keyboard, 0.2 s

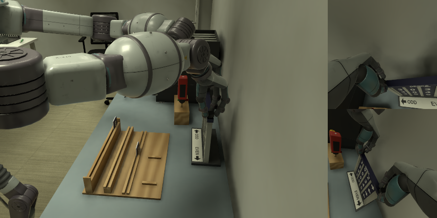R 156 423 777, 0 100 0, 83 0 56, 17, tips 21 39 153, 30 75 154, 6 77 154. L 180 423 991, 0 100 1, -95 1 -33, 18, tips 22 -39 153, 30 -76 154, 6 -78 154. Base. Camera 1433, 0 47 88, 100 0 0

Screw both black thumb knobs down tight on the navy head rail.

R> d1 r1 w1 e15 x15 L> e15 x15 thumb 0 -2 0
